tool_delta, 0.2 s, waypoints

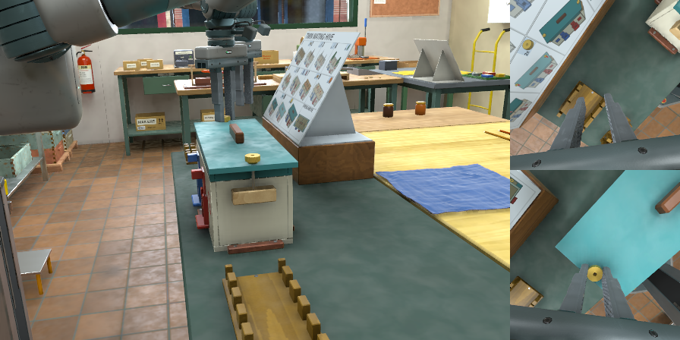R -80 209 1156, 0 100 0, -69 0 -73, 24. L -37 206 1376, 0 100 0, -55 0 -83, 33. Base. Camera 393, -1 29 96, 100 3 0

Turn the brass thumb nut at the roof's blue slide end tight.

R500500502500500500476 L500500500 B500500500
